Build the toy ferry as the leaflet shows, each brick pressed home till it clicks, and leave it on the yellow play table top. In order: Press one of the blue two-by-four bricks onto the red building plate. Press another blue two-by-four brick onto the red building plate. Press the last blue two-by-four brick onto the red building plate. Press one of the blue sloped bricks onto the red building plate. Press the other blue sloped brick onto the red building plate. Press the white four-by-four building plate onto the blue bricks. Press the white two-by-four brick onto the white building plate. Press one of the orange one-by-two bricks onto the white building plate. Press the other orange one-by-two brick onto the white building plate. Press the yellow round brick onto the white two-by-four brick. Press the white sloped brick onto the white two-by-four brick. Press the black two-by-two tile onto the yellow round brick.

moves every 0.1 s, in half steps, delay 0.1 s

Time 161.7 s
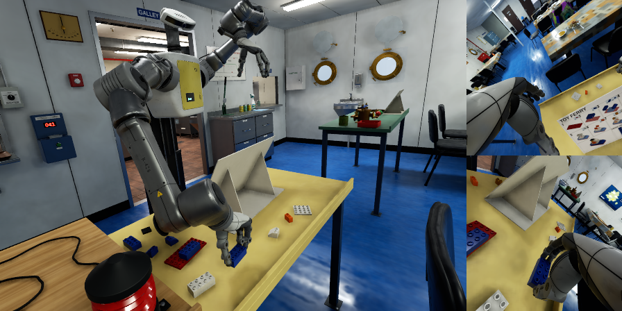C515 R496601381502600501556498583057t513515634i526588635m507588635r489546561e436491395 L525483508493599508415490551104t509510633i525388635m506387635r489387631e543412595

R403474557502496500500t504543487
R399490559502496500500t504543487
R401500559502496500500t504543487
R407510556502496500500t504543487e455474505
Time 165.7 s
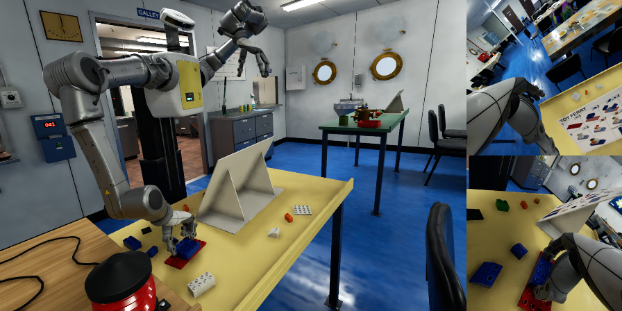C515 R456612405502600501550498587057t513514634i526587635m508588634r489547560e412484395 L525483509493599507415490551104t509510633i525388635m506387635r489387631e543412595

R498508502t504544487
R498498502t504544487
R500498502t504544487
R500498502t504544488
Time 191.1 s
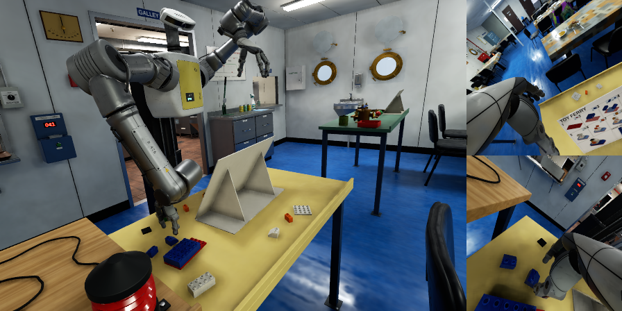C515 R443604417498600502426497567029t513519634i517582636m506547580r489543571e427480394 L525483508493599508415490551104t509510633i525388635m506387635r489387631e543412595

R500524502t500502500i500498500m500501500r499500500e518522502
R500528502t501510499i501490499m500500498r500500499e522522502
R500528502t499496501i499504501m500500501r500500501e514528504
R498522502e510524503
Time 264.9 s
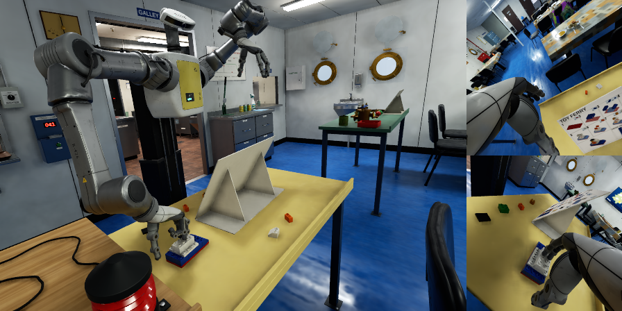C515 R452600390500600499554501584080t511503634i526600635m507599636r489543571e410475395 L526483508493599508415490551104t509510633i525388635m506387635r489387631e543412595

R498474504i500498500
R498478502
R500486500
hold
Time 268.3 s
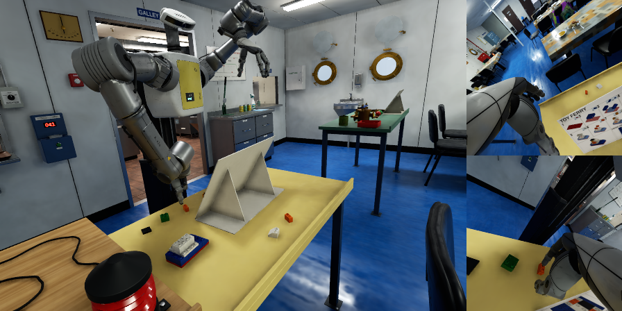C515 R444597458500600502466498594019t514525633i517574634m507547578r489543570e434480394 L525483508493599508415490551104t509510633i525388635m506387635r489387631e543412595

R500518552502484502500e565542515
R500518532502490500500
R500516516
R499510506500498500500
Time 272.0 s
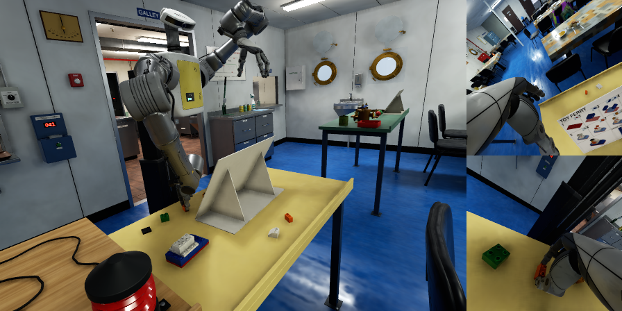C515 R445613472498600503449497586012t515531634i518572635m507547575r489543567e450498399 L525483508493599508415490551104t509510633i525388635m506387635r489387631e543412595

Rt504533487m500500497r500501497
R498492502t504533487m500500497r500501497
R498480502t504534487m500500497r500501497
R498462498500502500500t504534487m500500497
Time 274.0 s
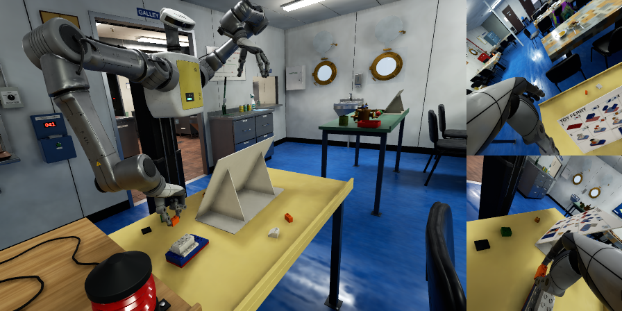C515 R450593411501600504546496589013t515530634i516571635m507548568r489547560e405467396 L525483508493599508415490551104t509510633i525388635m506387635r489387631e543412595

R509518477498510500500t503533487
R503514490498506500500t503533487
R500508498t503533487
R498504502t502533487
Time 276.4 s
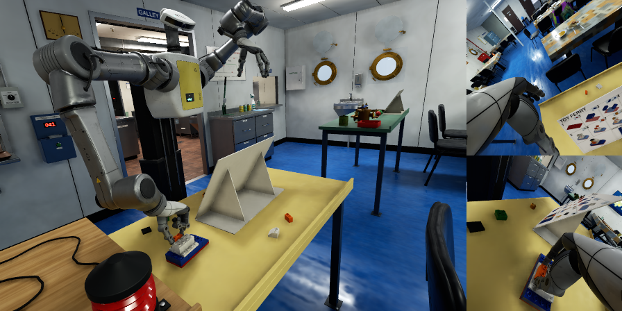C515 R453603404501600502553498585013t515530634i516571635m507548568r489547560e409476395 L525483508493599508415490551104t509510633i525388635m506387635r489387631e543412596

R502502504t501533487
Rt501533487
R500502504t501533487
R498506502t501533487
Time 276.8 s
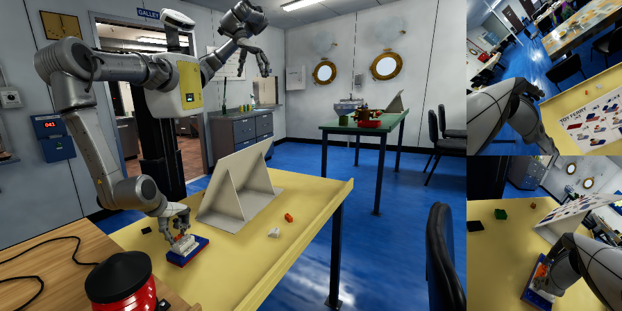C515 R453604404501600502553498585013t515530634i516571635m507548568r489547560e409477395 L525483508493599508415490551104t509510633i525388635m506387635r489387631e543412596

R498512502t501533487
R500514502t501533487
R498514502t501533487
R498516502t501533487
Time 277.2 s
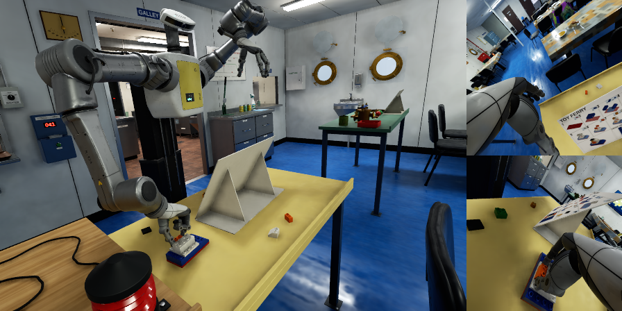C515 R453605404501600502553498585013t515530634i516571635m507548568r489547560e409478395 L525483509493599508415490551104t509510633i525388635m506387635r489387631e543412595

R498516502t504533487
Rt504533487
R498510502t504533487
R498502502t504533487
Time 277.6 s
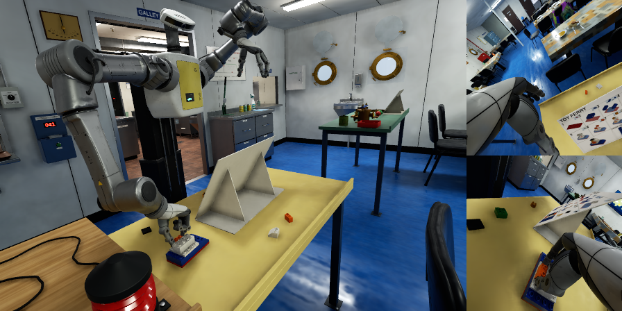C515 R453605404501600502553498585013t515531634i516571635m507548568r489547560e409478395 L525483508493599508415490551104t509510633i525388635m506387635r489387631e543412595

R500498502t504533487
R500498502t503533487
Rt504533487
Rt504533487
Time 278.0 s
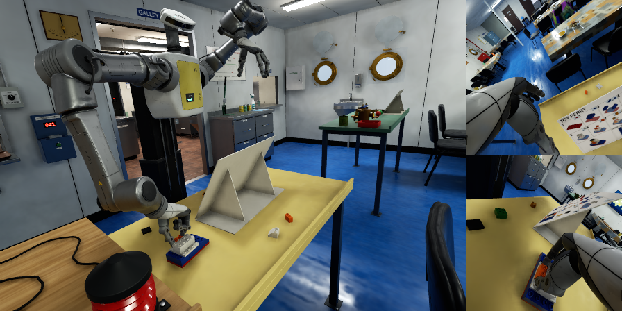C515 R453605404501600502553498585013t515530634i516571635m507548568r489547560e409478395 L525483508493599508415490551104t509510633i525388635m506387635r489387631e543412595

Rt504533487
Rt504533487
R500498502t504534487
Rt502518495i503483495
R500498502498500498500t500500499i500499500
Rt500499500i500501500
hold
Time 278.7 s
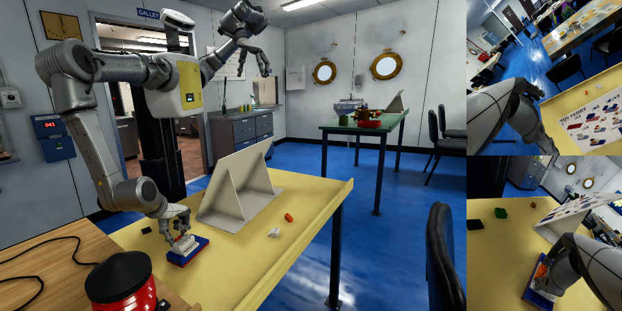C515 R454605404502600502553498585014t515529634i516572635m507548568r489547560e409477395 L525483508493599508415490551104t509510633i525388635m506387635r489387631e543412596

Rt500501500i500501500
Rt500500499
Rt499496500i500505500m500500501
Rt498491500i500510500m500499506r500498505
Rt498489500m500498508r500497507
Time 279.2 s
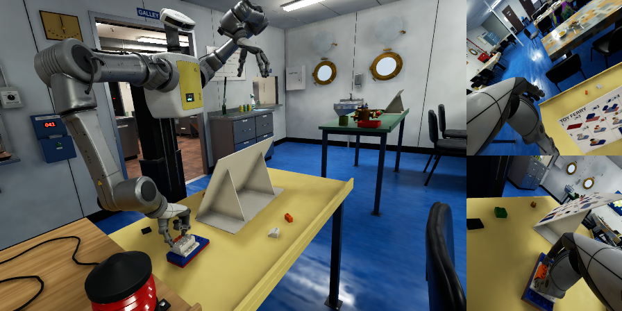C515 R454605404502600501553498585020t515526634i516576635m507548568r489547560e409477395 L525483508493599508415490551104t509510633i525388635m506387635r489387631e543412596

Rt499494500i500504500m500498508r500497507
Rm500500506r500499506
Rt500501500m500501504
Rm500501503r500500503
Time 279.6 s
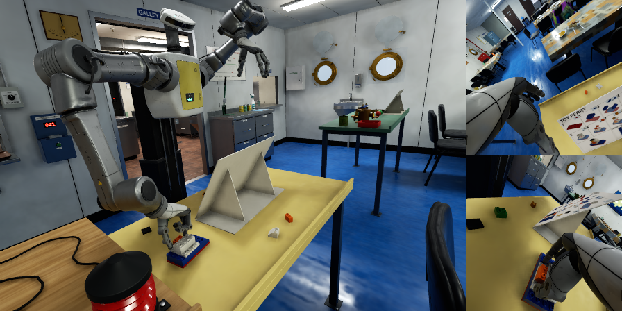C515 R454605404502600501553498585030t513518634i516583635m507547578r489543569e409477395 L525483508493599508415490551104t509510633i525388635m506387635r489387631e543412596

hold
hold
R498484502
R498468502
R502448504500498500500
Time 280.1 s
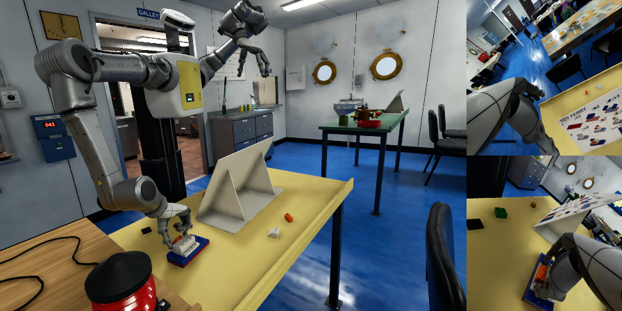C515 R454604404502600501553498585030t513519634i516583635m507547580r489543571e408477395 L525483508493599508415490551104t509510633i525388635m506387635r489387631e543412596

R505430507500496500500
R515412508502492500500
R527398511502490500500
R534390516502488500500
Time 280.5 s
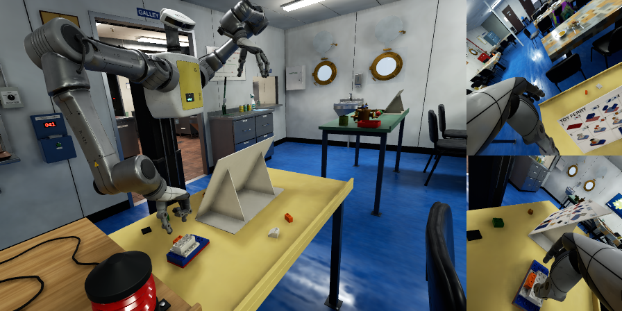C515 R455590405502600501550498587030t513519634i516583635m507547580r489543571e405465396 L525483508493599508415490551104t509510633i525388635m506387635r489387631e543412596

R542384519502486500500
R544384519502484500500
R546386519502484500500
R550386520502482500500
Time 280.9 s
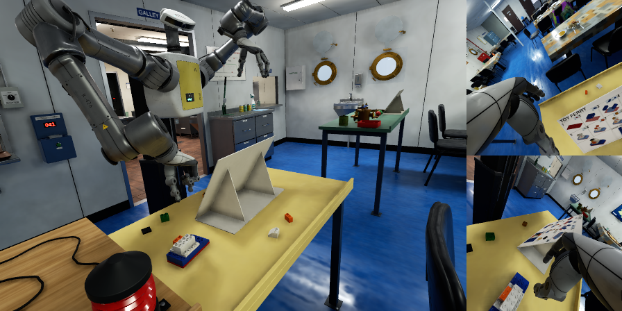C515 R464566408502600501541498591030t513519634i516583635m507547580r489543571e401453400 L525483508493599508415490551104t509510633i525388635m506387635r489387631e543412595

R554388520502482500500
R566402526502482502500
R581418533502480502500
R598440539502480500500
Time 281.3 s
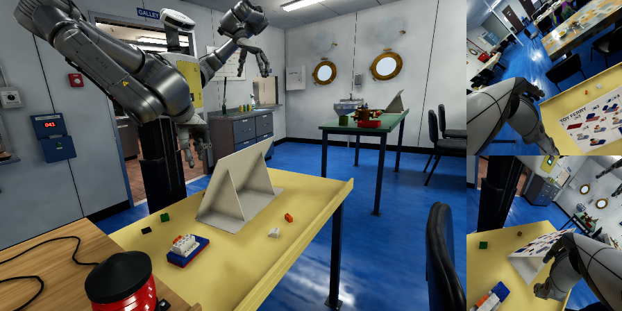C515 R476543412501600502529498596030t513519634i516583635m507547580r489543571e401448401 L525483508493599508415490551104t509510633i525388635m506387635r489387631e543412595

R608462542502480500500e590534472
R614480545500480500500
R613494547500480500500
R609510547500480500500
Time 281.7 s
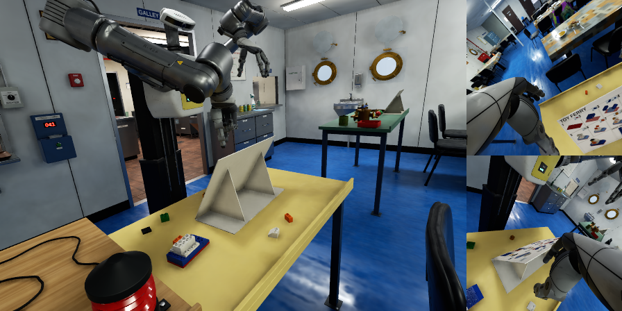C515 R498534420501600503514497599030t513519634i516583635m507547580r489543571e419455396 L525483508493599508415490551104t509510633i525388635m506387635r489387631e543412595

R606524544500480498500
R596548541500480498500
R583574536498482498500
R565594528498482498500
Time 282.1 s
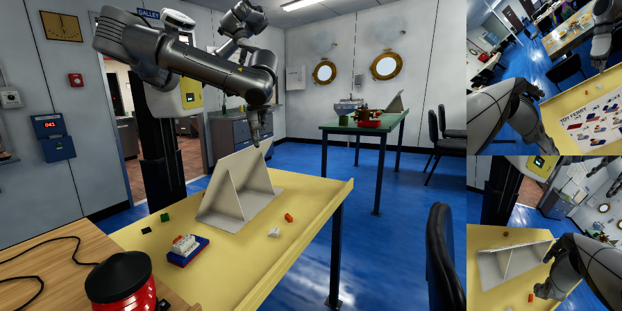C515 R522540429499600504498496600030t513519634i516583635m507547580r489543571e445466395 L525483508493599508415490551104t509510633i525388635m506387635r489387631e543412595

R552606522500482498500
R542612519500482498500
R538614518498484498500
R536616518498484498500
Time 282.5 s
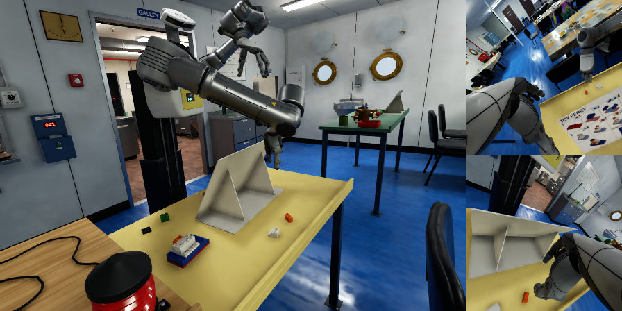C515 R535562434499600504484495599030t513519634i516583635m507547580r489543571e465482401 L525483508493599508415490551104t509510633i525388635m506387635r489387631e543412595

R536614516498484496500
R534608516496486496500
R529600513496490498500
R521584510498492498500
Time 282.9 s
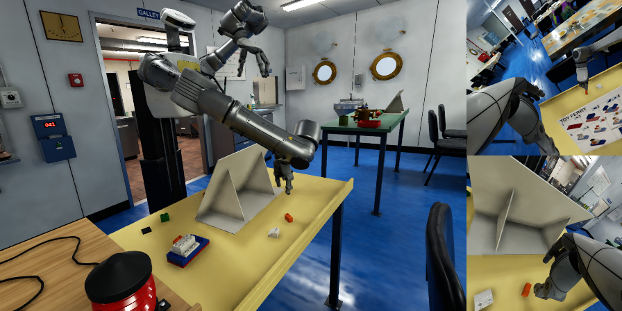C515 R543586438499600504473496596030t513519634i516583635m507547580r489543571e479499412 L525483508493599508415490551104t509510633i525388635m506387635r489387631e543412595

R513566508498494498500
R506544505496496498500
R500530502
R498516500498498498500
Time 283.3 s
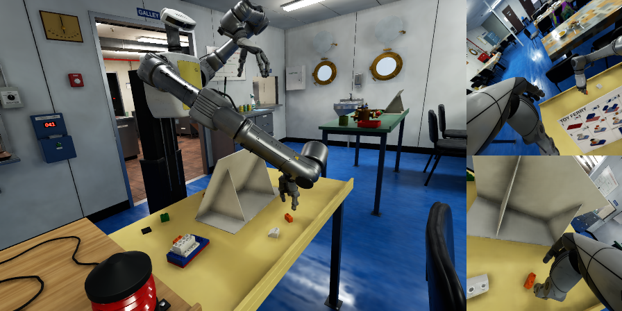C515 R548601439499600504468496595030t513519634i516583635m507547580r489543571e486511423 L525483508493599508415490551104t509510633i525388635m506387635r489387631e543412595

R498508500
hold
hold
hold
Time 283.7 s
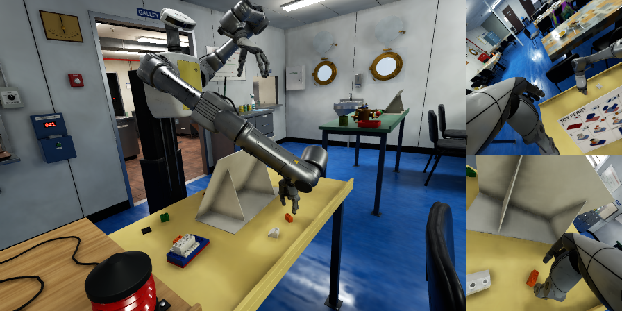C515 R548604439500600504468496595030t513519634i516583635m507547580r489543571e487513424 L525483508493599508415490551104t509510633i525388635m506387635r489387631e543412595

hold
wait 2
R500504504500502502500
R500514504500504502500
R498524504
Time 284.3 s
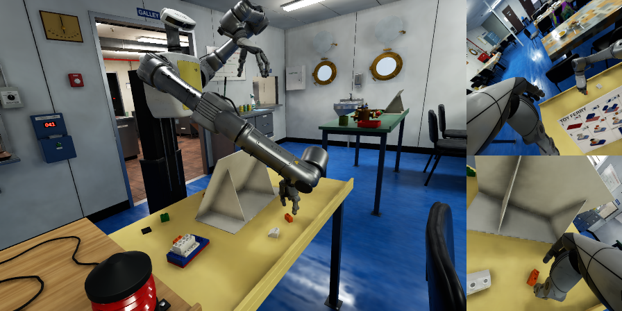C515 R548605439499600504469496595030t513519634i516583635m507547580r489543571e487513425 L525483508493599508415490551104t509510633i525388635m506387635r489387631e543412595

R498528502498502500500
R498526504
R498520504
R498512504
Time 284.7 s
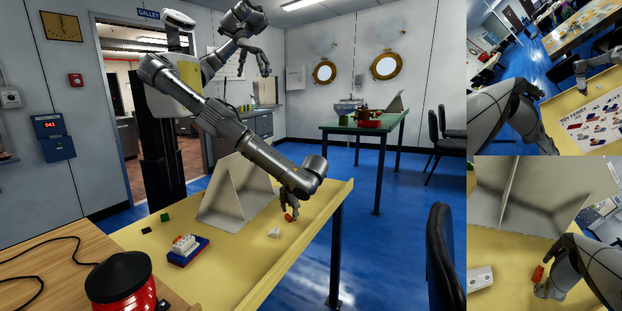C515 R548611439499600503470497595030t513519634i516583635m507547580r489543571e489518430 L525483508493599508415490551104t509510633i525388635m506387635r489387631e543412595

R498506502
hold
hold
Rt500501500i500498500
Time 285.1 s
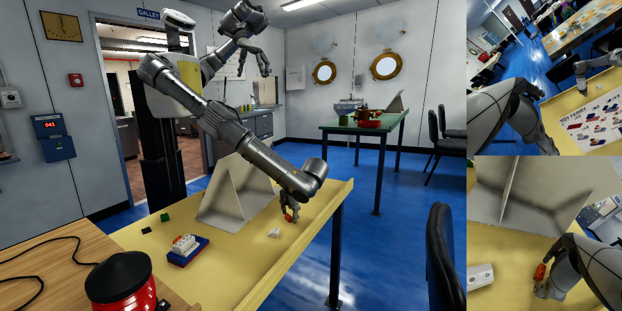C515 R548613439499600503470497595030t513519634i516583635m507547580r489543571e490520432 L525483508493599508415490551104t509510633i525388635m506387635r489387631e543412595

Rt500504500i500495500
hold
Rt500504500i500495500
Rt500503500i500495500
Rt500503500i500495500
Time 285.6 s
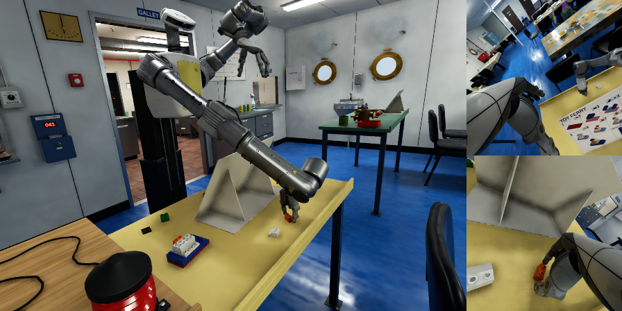C515 R548613439499600503470497595024t514522634i516578635m507547580r489543571e490520432 L525483508493599508415490551104t509510633i525388635m506387635r489387631e543412595

Rt500503500i500495500
Rt500503500i500495500
Rt500503500i500495500
Rt500503500i500495500
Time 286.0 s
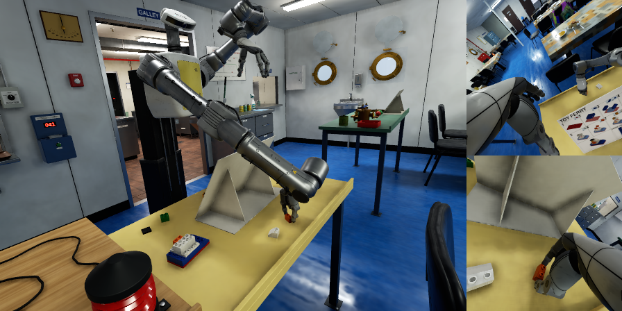C515 R548613439499600503470497595018t514526634i516572635m507547580r489543571e490520432 L525483508493599508415490551104t509510633i525388635m506387635r489387631e543412595

Rt500506499i501493498
Rt501519495i503481493m500500497r500500497
Rt503531489i505470487
Rt504535487i506469486m500500496r500500497
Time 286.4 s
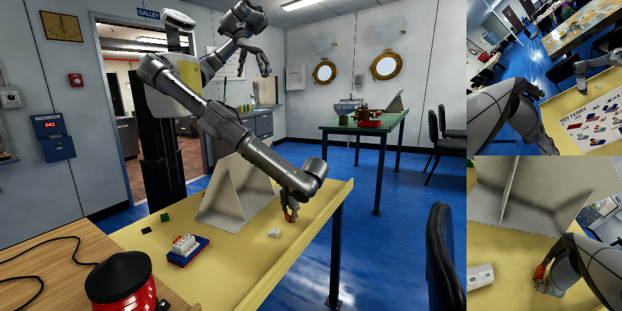C515 R548613439499600503470497595015t515527634i517569635m507547579r489543570e490520432 L525483508493599508415490551104t509510633i525388635m506387635r489387631e543412595

Rt504534487i503469486m500500497r500500497
Rt503533488i499468485m500500497r500500497
Rt504533487i505468486m500500497r500500497
Rt504534487m500500497r500501497
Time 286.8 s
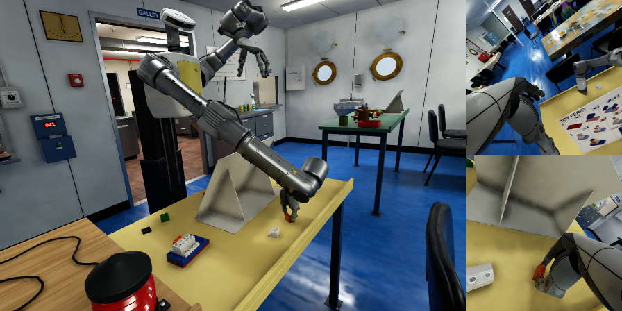C515 R548613439499600503470497595014t515528634i518569635m507547575r489543566e490520432 L525483508493599508415490551104t509510633i525388635m506387635r489387631e543412595

Rt504534487m500500497r500501497
Rt504533488m500500497r500501497
Rt504533488m500500497
R496496504t504533487m500500497r500501498
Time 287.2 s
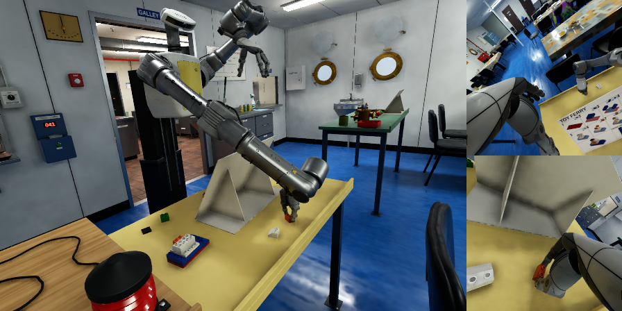C515 R548613439499600503470497595014t515528634i516569635m507547571r489545562e490520432 L525483508493599508415490551104t509510633i525388635m506387635r489387631e543412595

Rt504533487m500501498
R496496504t504533487m500501498r500501499
Rt504533487r499501499
Rt504533488
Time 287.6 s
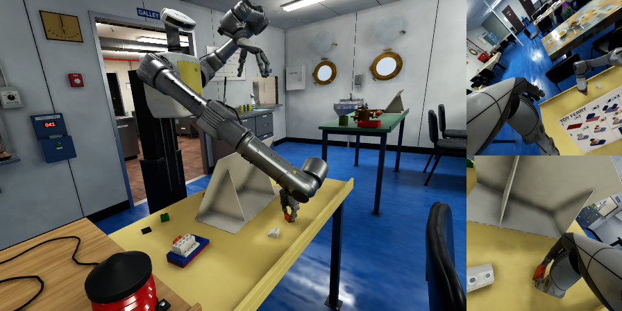C515 R548613439499600503470497595014t515528634i516569635m507548568r489546561e490520432 L525483508493599508415490551104t509510633i525388635m506387635r489387631e543412595

Rt504533488
R496490504t504533488
R496476504t504533487
R494458501500502500500t504533487
R486440496500504500500t504533487
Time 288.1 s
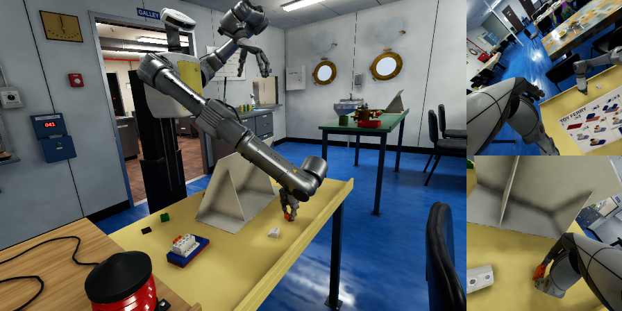C515 R548612439499600503470497595014t515528634i516569635m507548567r488546560e489518429 L525483508493599508415490551104t509510633i525388635m506387635r489387631e543412595

R463436486500510500500t504533487e458442431
R435438472502518500500t504533488
R412448460502524500500t504533488
R399460452502528500500t504533488
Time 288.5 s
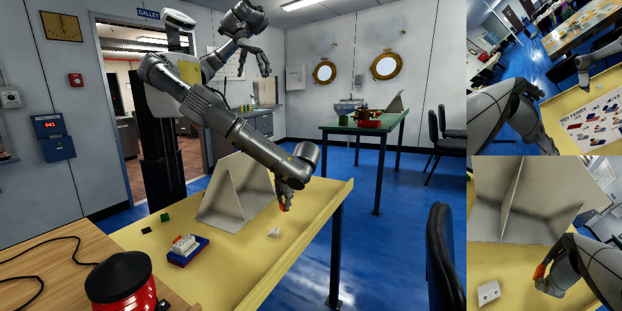C515 R543600437499600502475498597014t515528634i516569635m507548567r488546560e478505414 L526483508493599508415490551104t509510633i525388635m506387635r489387631e543411595

R395470450502530500500t504533487
R395474450502532502500t504533487
R395476450502534502500t504533487
R395482450502534500500t504533488
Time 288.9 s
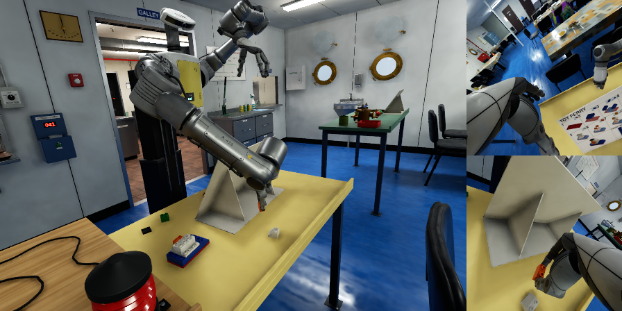C515 R519592425500600502499498600014t515528634i516569635m507548567r488546560e453495399 L525483508493599508415490551104t509510633i525388635m506387635r489387631e543412595

R395488452502534500500t504533488
R393496450502534500500t504533487
R395500450502534500500t504533487
R395504450502532500500t504533487
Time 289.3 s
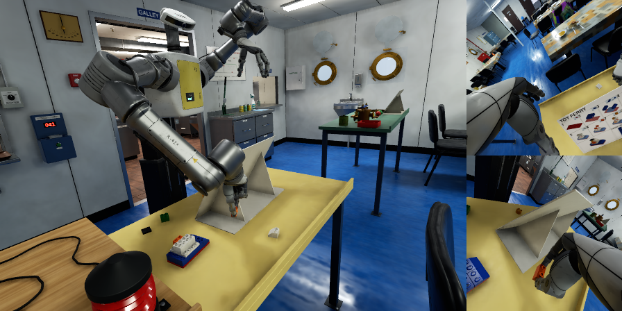C515 R497589414500600503524497597014t515528634i516569635m507548567r488546560e428486394 L525483508493599508415490551104t509510633i525388635m506387635r489387631e543412595

R397508452500530500500t503533488
R402512455500526500500t503533488
R416514462500520500500t503533487
R433518468498516500500t503533487
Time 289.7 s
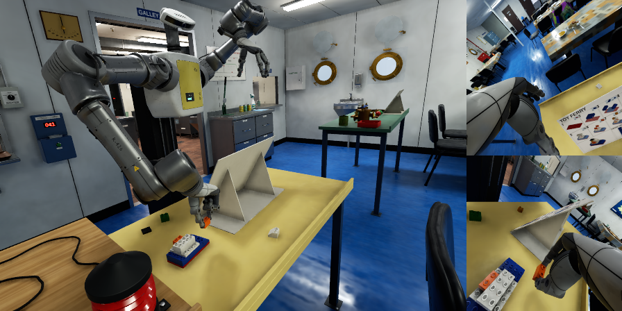C515 R475591403501600503546497589014t515528634i516569635m507548567r488546560e410479395 L525483508493599508415490551104t509510633i525388635m506387635r489387631e543412595

R452520478498510500500t503533487
R473518491500506500500t503533487
R488514499t503533487
R496508502t503533487
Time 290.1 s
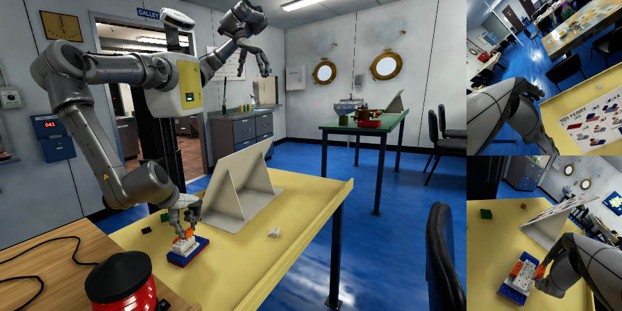C515 R464595398501600503553496585014t515528634i516569635m507548567r488546560e405479396 L525483508493599508415490551104t509510633i525388635m506387635r489387631e543412595

R498502502498500500500t503533487
Rt503533487
Rt503533488
Rt503533488
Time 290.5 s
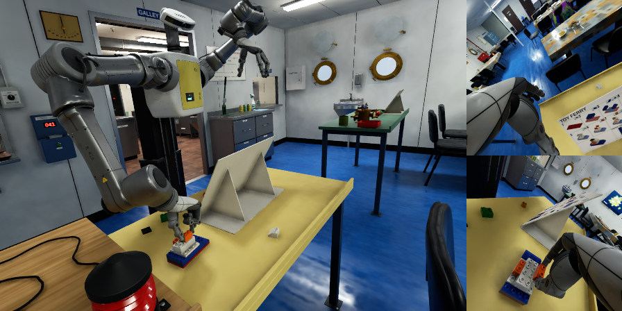C515 R463597398501600503554497584014t515528633i516569635m507548567r488546560e405480396 L525483508493599508415490551104t509510633i525388635m506387635r489387631e543412595

Rt503533487
Rt503533487
Rt503533487
Rt503533487
Rt503533487
Rt503533487
Rt503533487
Rt503533487
R500498502t503533487
Rt503533487
R500498502t503533487
R500498502t503533487
R500498502t503533487
Rt503533487
R500498502t503533487
R504500500498500502500t503533487
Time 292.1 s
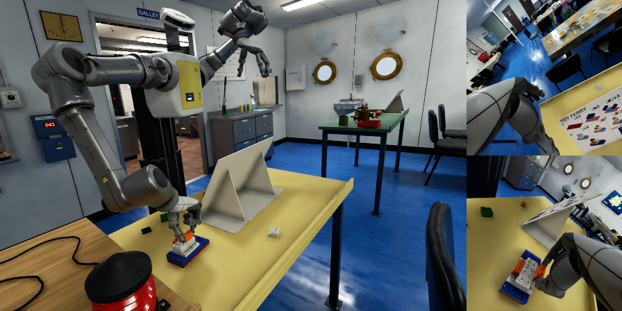C515 R464597397501600503554497584014t515528633i516569635m507548567r488546560e405480396 L525483508493599508415490551104t509510633i525388635m506387635r489387631e543412595

R508504499498498502500t503533487
R508512499t503533487
R502518502498500500500t503533487
R498520504t503533487
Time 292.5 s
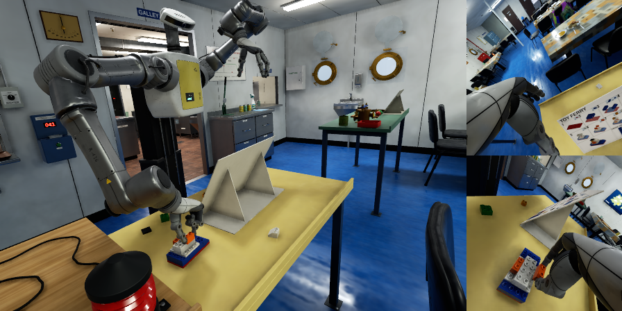C515 R465599397501600502553498585014t515528633i516569635m507548567r488546560e406482396 L525483508493599508415490551104t509510633i525388635m506387635r489387631e543412595

R496516504t503533487
R496512504t503533487
R498508504t503533487
R498504504t503533487
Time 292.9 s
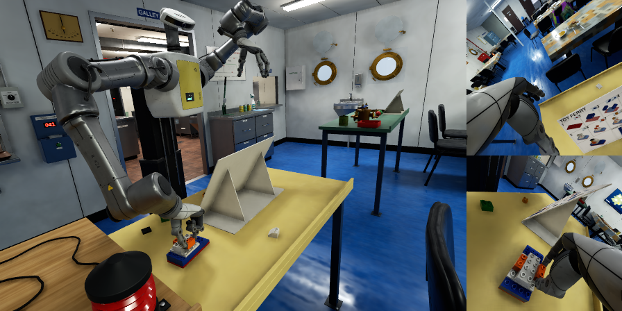C515 R465603397501600501553498585014t515528633i516569635m507548567r488546560e407485396 L525483508493599508415490551104t509510633i525388635m506387635r489387631e543412595

R500502504t503533487
R500502504t503533487
R500500504t503533487
R500504504t502533487
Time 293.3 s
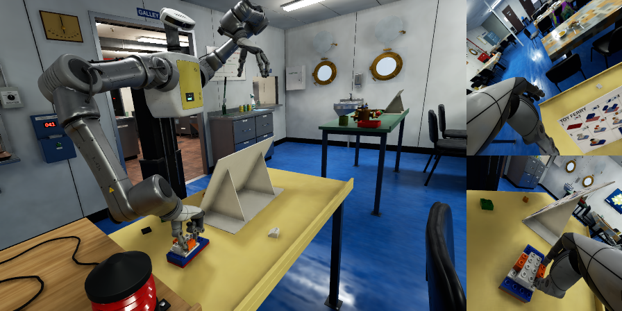C515 R465604397501600501553499585014t515528633i516569635m507548567r488546560e407486396 L525483508493599508415490551104t509510633i525388635m506387635r489387631e543412595

R500508502t502533487
R498512502t503533487
R498514504t502533488
R498514504t502533488
